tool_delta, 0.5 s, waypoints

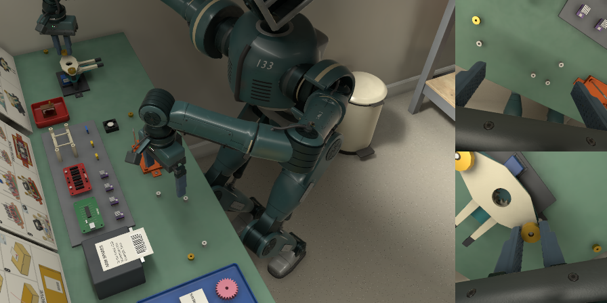R -520 926 1345, -1 100 0, -100 -1 3, 22. L -130 848 737, 0 100 0, -66 0 75, 110. Base. Camera 1839, 1 72 69, 100 -2 0

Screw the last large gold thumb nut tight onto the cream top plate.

R499499501501500625490 L500500500
